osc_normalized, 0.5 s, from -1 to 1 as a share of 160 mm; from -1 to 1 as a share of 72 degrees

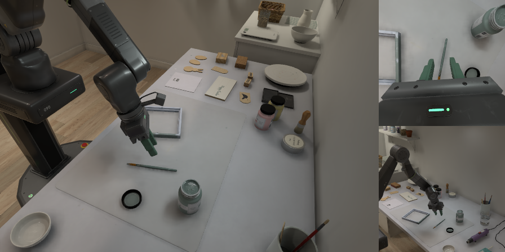R 624 -94 94, 36 8 -93, 50 -86 12, 36. Camera 874 -482 590, -25 70 -67, 92 38 5

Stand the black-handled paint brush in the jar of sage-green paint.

[0.063, -0.015, -0.149, 0.039, -0.004, -0.186, 0.34]
